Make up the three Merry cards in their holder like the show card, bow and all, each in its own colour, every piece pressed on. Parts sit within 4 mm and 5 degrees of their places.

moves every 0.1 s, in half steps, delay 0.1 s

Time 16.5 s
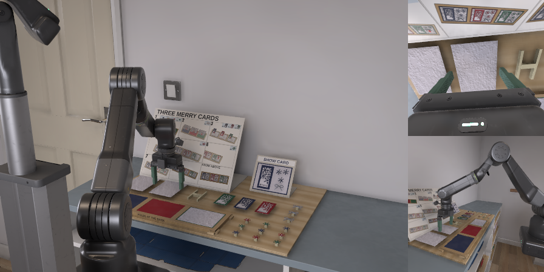C517 R461681668500600500589500455109e440565598

R500508497
hold
hold
R500498497500500500491
hold
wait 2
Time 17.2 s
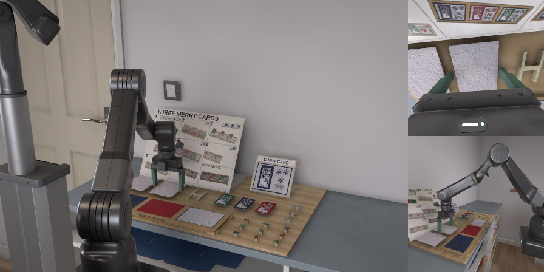C517 R461683668500600500589500455103e440566598

R500494500
R500484500
R499478493500508500500
R500480484500522500500
R500484476500532500500
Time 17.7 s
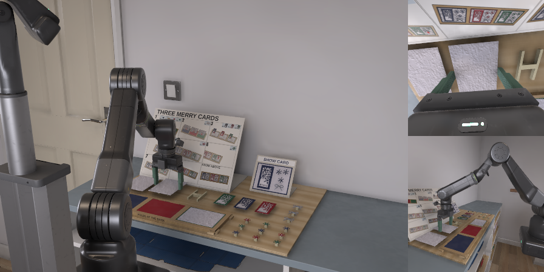C517 R461680668500600500588500453101e439565597

R498488467500536500500
R497490460500538500500
R497492460500536500500
R497492460500536500500
R499494459500536500500
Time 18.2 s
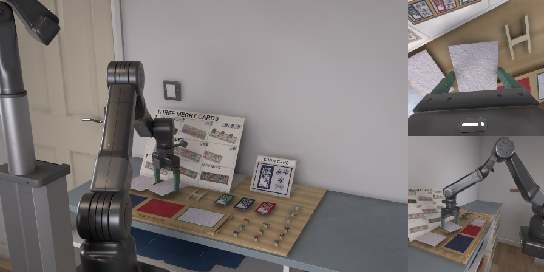C517 R460677659500600500568500427101e439558592

R499494459500536500500
R497494460500536500500
R496494459500536500500
R496498459500536500500
R497498460500536500500
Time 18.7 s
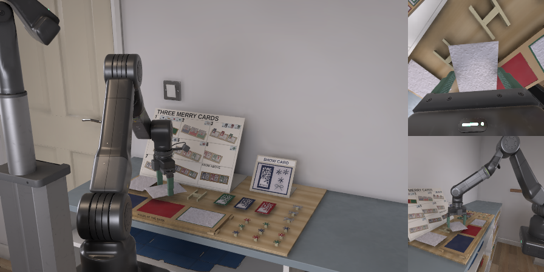C517 R459676649500600500540500408101e439553586

R497500460500536500500
R499500459500536500500
R499500459500536500500
R497502460500536500500
R496504459500536500500
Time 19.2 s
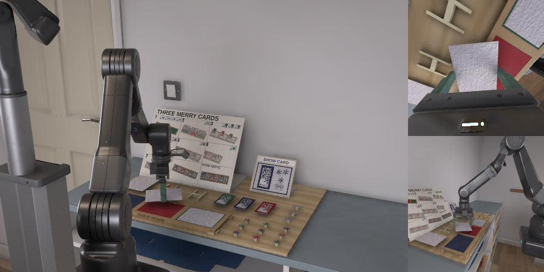C517 R458677637500600500503500400101e438548580

R496504459500536500500
R497504460500536500500
R498506462500536500500
R498506467500536500500
R499504474500532500500
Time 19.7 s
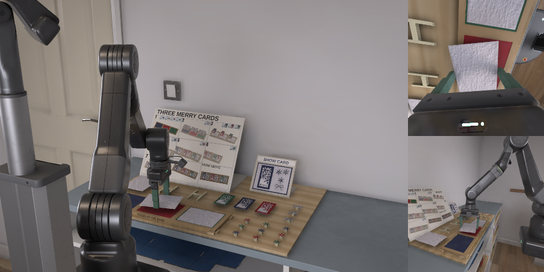C517 R458678627500600500469500405101e438545576

R500502482500524500500
R499502490500514500500
R499500493500506500500
hold
hold
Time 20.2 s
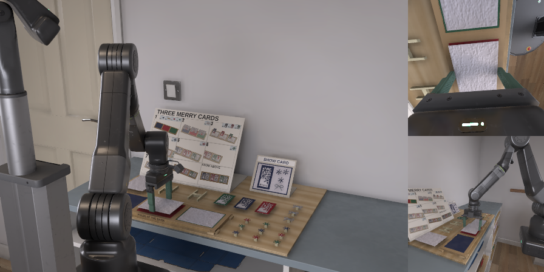C517 R457679624500600500455500411101e438544575

hold
R500506500
R499514498
R499514498
R499508498500500500505
hold
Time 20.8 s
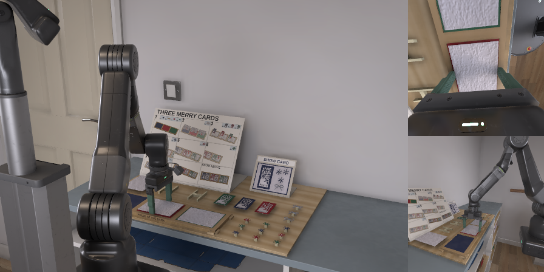C517 R457682624500600500455500411101e438546577

hold
hold
hold
hold
R500494497
R500490497500500500460
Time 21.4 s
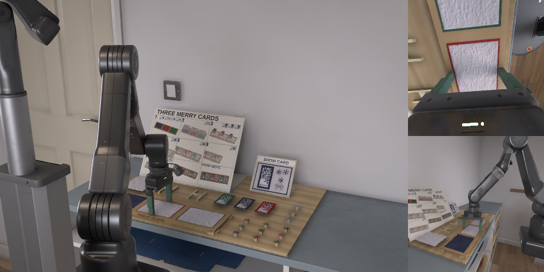C517 R457682624500600500455500411106e438546577

R500490497501500502460
R502496499501500502460
hold
R500498497500500500460
R499498498500500500462
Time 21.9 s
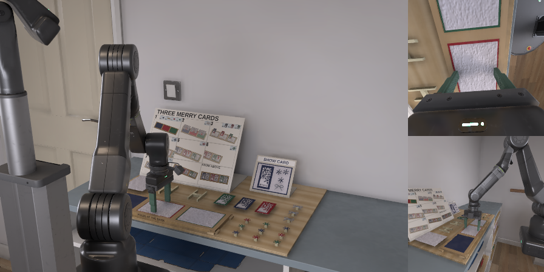C517 R457681624500600500455500411066e438545576

hold
hold
hold
hold
hold
R500502497
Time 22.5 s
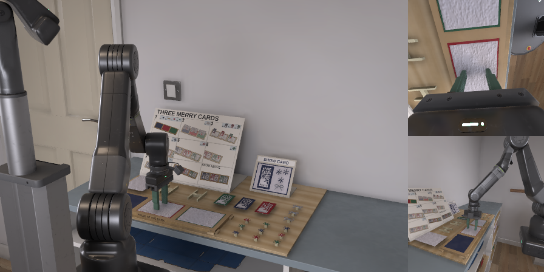C517 R457681624500600500455500411044e438545576

R499506498
R499508498
R499506498
R500504497
hold
hold
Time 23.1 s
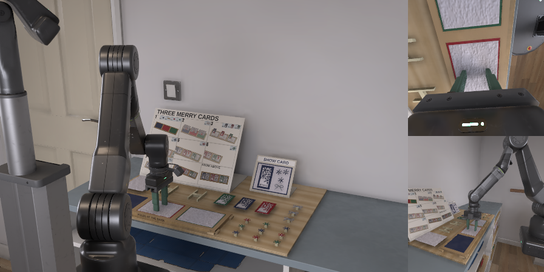C517 R457682625500600500455500411044e438546578

R500492497
R499482498500498500540
R495474510502484499540
R490472519500470500540
R485474532500464500540
R480478544500464500540
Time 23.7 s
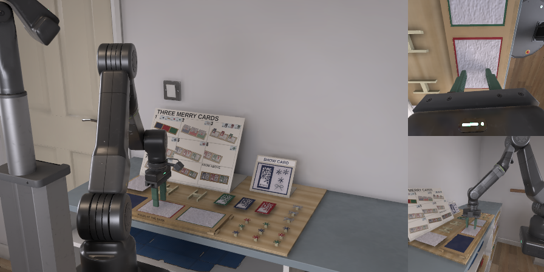C517 R455677628500600500468500405053e436544575

R478484548500464500540
R477488549500464500525
R480492550500464500500
R478492548500464500500
R478494548501464502500
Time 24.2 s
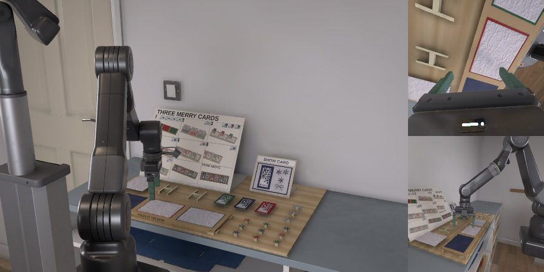C517 R450674640500600500498500400109e434547579

R478494548501462502500
R478496548500462500500
R477498549502464499500
R478500548501464502500
R480500547501464502500
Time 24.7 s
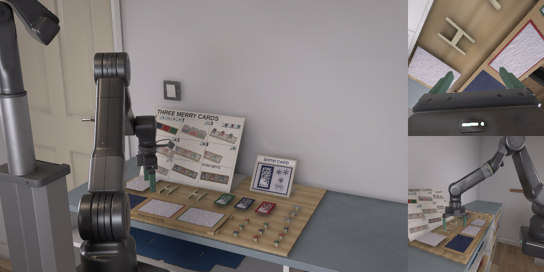C517 R443673655500600500536500407109e430554587

R480502550500464500500
R477502549500464500500
R478504548501464502500
R480506547503464500500
R478508548502464499500
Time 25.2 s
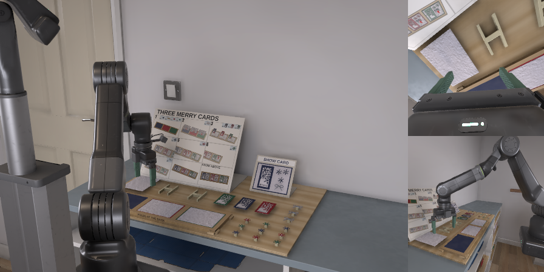C517 R438674667500600500563500422109e428560593

R478508548500464500500
R482508543500464500500
R485508534501464502500
R490506522501472502500
R495504512500480500500
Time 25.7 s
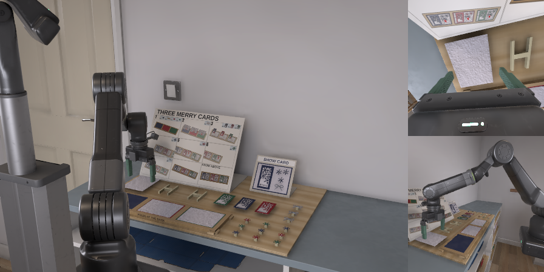C517 R433677680500600500585500448109e425569601

R498500504
R500498500
hold
hold
R501512502
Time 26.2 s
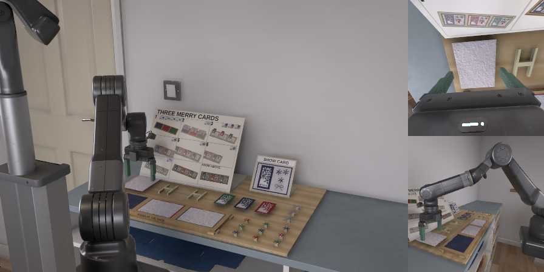C517 R432677682500600500589500455109e424571602

R503524503
R504526502
R502518499
R500508497
hold
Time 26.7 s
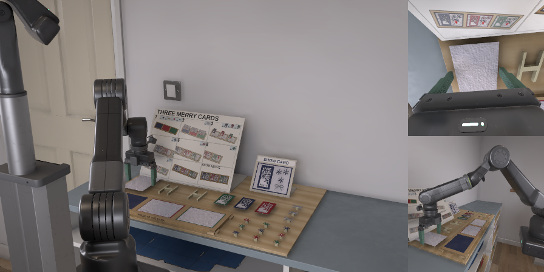C517 R432683682500600500589500455109e424574604

hold
R502498499501500502492
hold
hold
hold
R500492497
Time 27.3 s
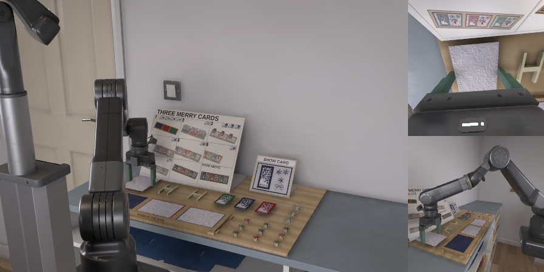C517 R432683683499600500589501455101e424575604

R500482497
R499478493502510499500
R497480487502524499500
R494484478500532500497
R494488468498536501509
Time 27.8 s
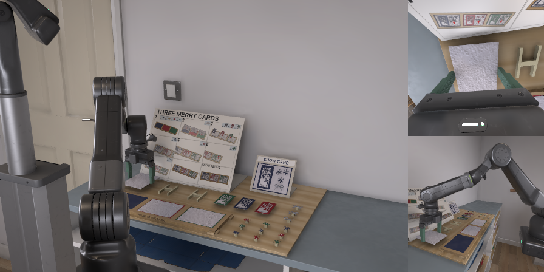C517 R432679681500600501585500448101e424572602

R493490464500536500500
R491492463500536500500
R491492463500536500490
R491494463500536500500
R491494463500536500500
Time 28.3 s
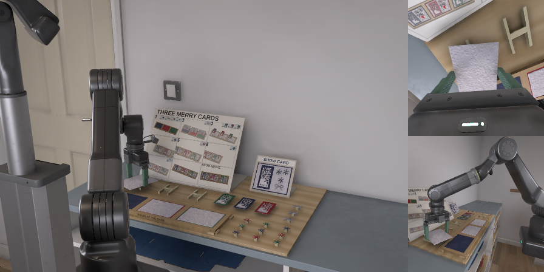C517 R430677673500600500563500422101e423565597

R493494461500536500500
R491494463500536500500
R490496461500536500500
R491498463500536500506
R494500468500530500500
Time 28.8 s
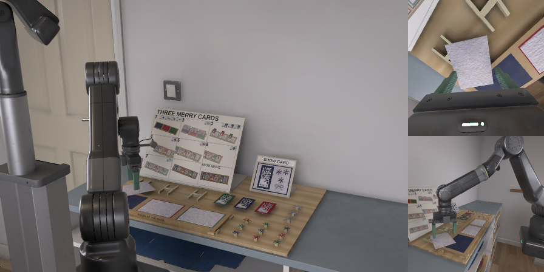C517 R427676662500600501530500405091e421558590

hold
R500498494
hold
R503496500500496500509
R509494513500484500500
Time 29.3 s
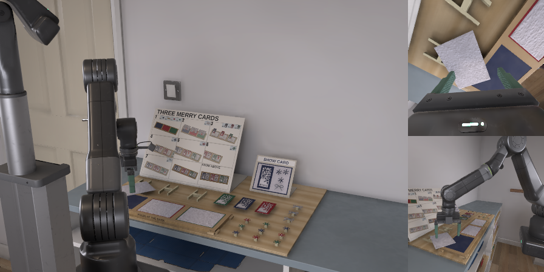C517 R426677660500600501521500402101e421557589

R518496527500474500500
R524500537500470500500
R524500537500470500500
R519502528500476500500
R512502516500484500500
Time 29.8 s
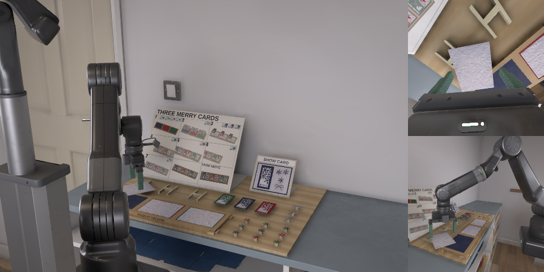C517 R431676667500600500541500409110e423561594

R505502506
hold
hold
R499512496
R499524496
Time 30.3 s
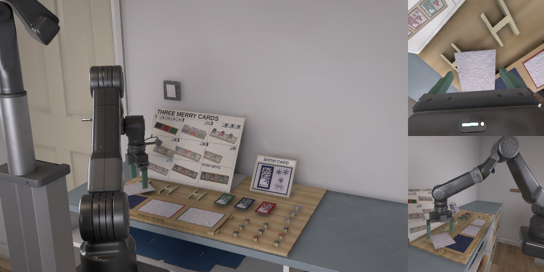C517 R432677670500600500548500412110e424563596

R499526496
R500518497
hold
hold
R500498497501500502491
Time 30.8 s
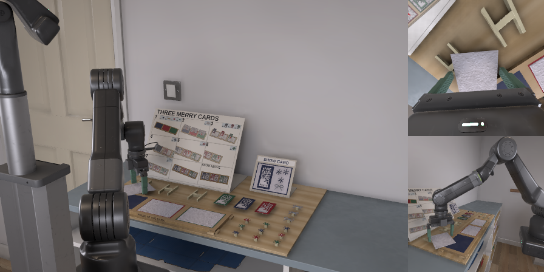C517 R432683669500600500548500412110e424565598

R500498497
hold
hold
hold
hold
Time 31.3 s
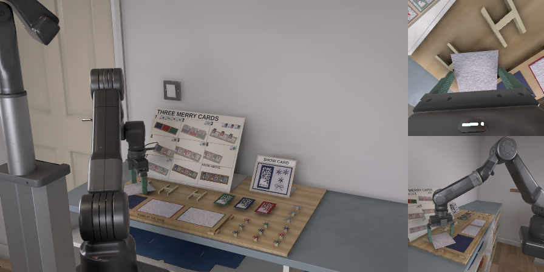C517 R432682669500600500548500412101e424565597

R502496499
R502488499
R500480497500504500500
R498480489500516500500
R497484479500526500500
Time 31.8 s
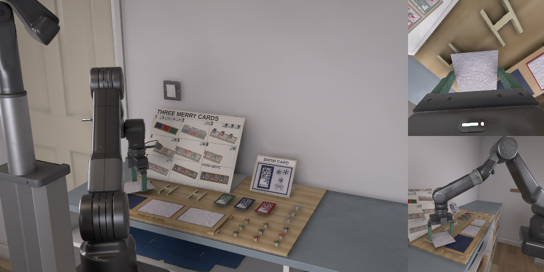C517 R432679669500600500543500410101e424563596

R494488468500532500500
R493490461500534500500
R492492457500534500500
R493492456500534500500
R492496454500534500500
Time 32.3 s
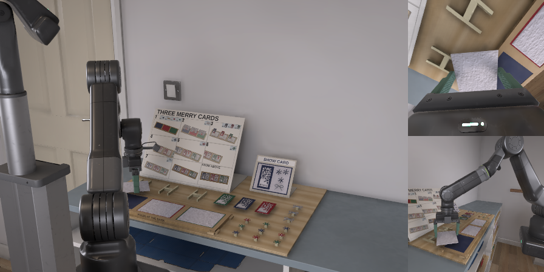C517 R430677659500600500513500401101e423557590

R492498454500534500500
R492500457500534500500
R492500457498534501500
R493502456498534501500
R493502456500534500500
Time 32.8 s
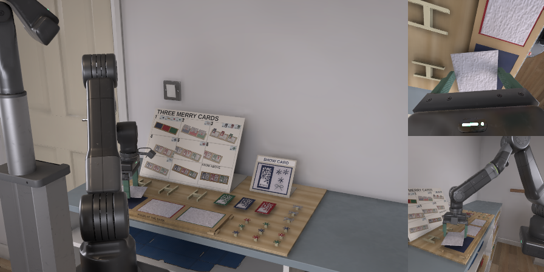C517 R427678649500600500484500401101e422553585

R493504461500534500500
R494504468500534500500
R496504477500526500500
R498502483500518500500
R499500490500510500500
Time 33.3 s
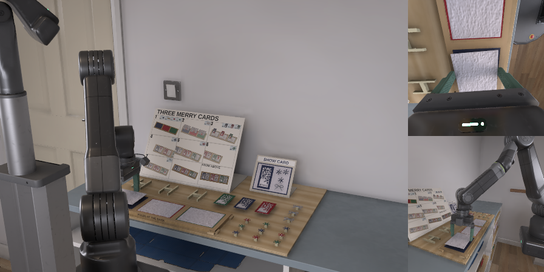C517 R426679641500600500456500410101e421550581

hold
hold
hold
R502506499
R502514499
R500514497
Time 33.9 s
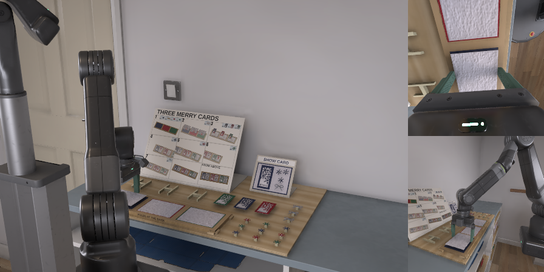C517 R426680640500600500455500411101e421550581

R500508497500498500505
hold
hold
hold
hold
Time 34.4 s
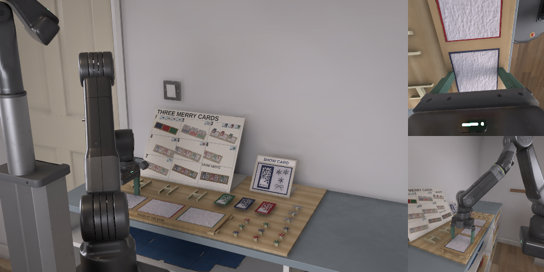C517 R426682640500600500455500411106e420551583

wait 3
R502492499
R502488499500500500460
R502490496500500500460
R502496496500500500460
R500498497500500500460
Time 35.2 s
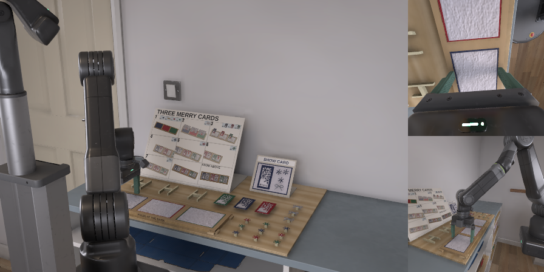C517 R426681640500600500455500411080e421550582

R500498497500500500464
R500498497
hold
hold
R499500498
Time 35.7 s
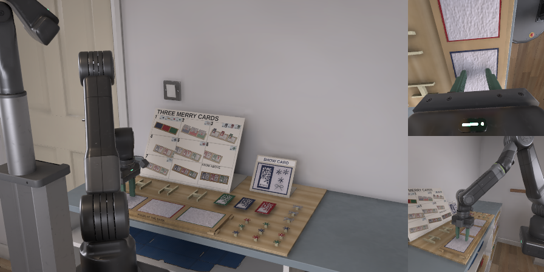C517 R426681640500600500455500410044e420550582

R486500505
R472498511
R480502507
R493506501
R502508499
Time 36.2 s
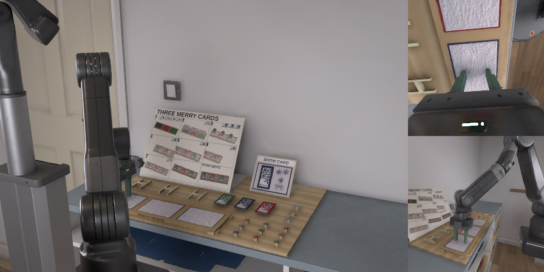C517 R422681642500600499455500410044e418551583

R502506499
hold
hold
R500492497
R505484496
R519478489501488502500
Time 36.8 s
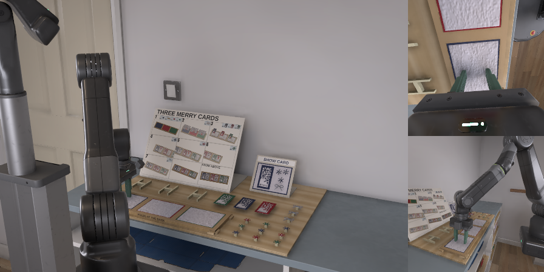C517 R422681642500600500455500410044e418551583

R538478477501476502500
R563478466500470500500
R581480459500470500500
R587482453500470500500
R590486451500470500500
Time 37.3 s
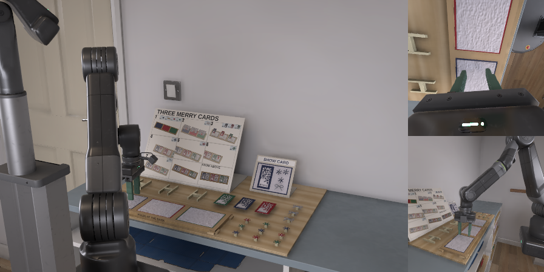C517 R434676636499600500474500403044e426546578

R591490452499470498500
R590492454500470497500
R588496452502470499500
R588498452500470500500
R590504454499470498500
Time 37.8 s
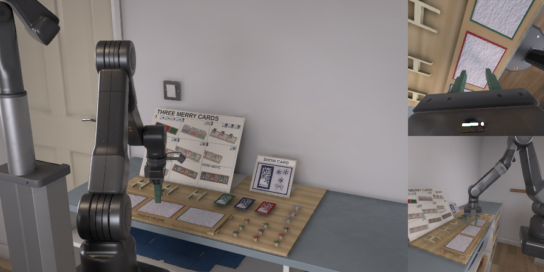C517 R458674624500600501502501400044e438542571

R590508454499470498500
R588510452500470500500
R587514453500470500500
R578516458499470498500
R565514465499472498500
